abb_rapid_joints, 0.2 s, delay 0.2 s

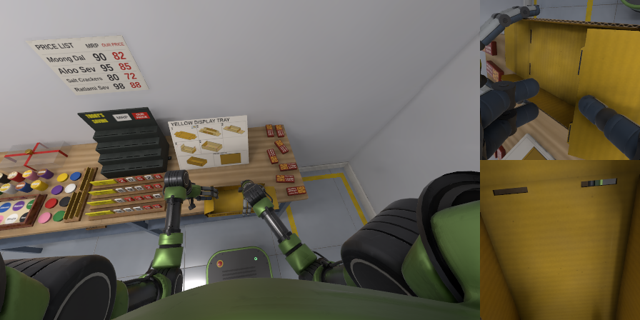R joints -25 -13 99 -15 -47 -145, 417 -69 41, 1 14 -99, -100 1 -1, 126, tips 0 -87 138, 12 86 139, -12 86 140. L joints -4 -6 104 5 -98 -87, 415 89 119, -3 -71 -71, 1 71 -71, 33, tips 0 25 145, 12 -26 146, -12 -26 146. Torso joints 774. Base. Camera 100 -8 945, 52 -6 -85, -12 -99 0
T_ROB_R: MoveAbsJ [-24.8,-13.3,99.4,-14.5,-47.0,-145.3], vmax, fine, tool0;
T_ROB_R: g_MoveTo 126.1;
T_ROB_R: Set_thumb [0.0,-87.1,137.7];
T_ROB_R: Set_index [11.5,85.9,138.6];
T_ROB_R: Set_middle [-11.5,85.6,139.6];
T_ROB_L: MoveAbsJ [-3.9,-6.1,103.7,5.2,-98.4,-86.8], vmax, fine, tool0;
T_ROB_L: g_MoveTo 33.3;
T_ROB_L: Set_thumb [0.0,24.7,144.9];
T_ROB_L: Set_index [11.5,-25.9,146.4];
T_ROB_L: Set_middle [-11.5,-25.5,146.5];
Set_torso [773.9];
Set_base [0.0,0.0,0.0];

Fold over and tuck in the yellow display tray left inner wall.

T_ROB_R: MoveAbsJ [-24.7,-13.2,98.8,-14.2,-46.8,-145.5], vmax, fine, tool0;
T_ROB_R: Set_thumb [0.0,-82.8,140.2];
T_ROB_R: Set_index [11.5,83.2,140.2];
T_ROB_R: Set_middle [-11.5,83.4,140.9];
T_ROB_L: MoveAbsJ [12.5,-4.6,102.0,2.9,-99.5,-104.0], vmax, fine, tool0;
T_ROB_L: g_MoveTo 37.6;
T_ROB_L: Set_thumb [0.0,29.0,145.4];
T_ROB_L: Set_index [11.5,-25.7,146.5];
T_ROB_L: Set_middle [-11.5,-25.6,146.6];
Set_base [0.1,0.0,0.0];
